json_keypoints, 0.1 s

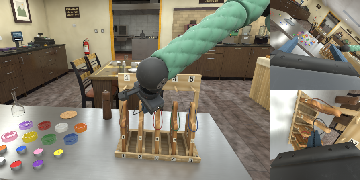R 539 -534 226, 11 -59 -80, 59 -61 53, 1. L 850 54 402, 31 -95 -7, -86 -31 39, 110. Camera 516 48 509, 10 -94 -34, -99 -10 -1
{"right": {"points": [526.0, -463.1, 322.6, 532.4, -527.3, 220.9, 544.8, -540.2, 232.0]}, "left": {"points": [812.7, 167.4, 410.8, 794.0, 33.3, 427.8, 906.3, 74.2, 376.6]}}

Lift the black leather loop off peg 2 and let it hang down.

{"right": {"points": [532.3, -462.5, 305.6, 532.5, -528.6, 205.0, 546.8, -539.6, 214.3]}, "left": {"points": [812.5, 167.1, 410.9, 793.7, 33.0, 427.9, 906.1, 73.8, 376.8]}}
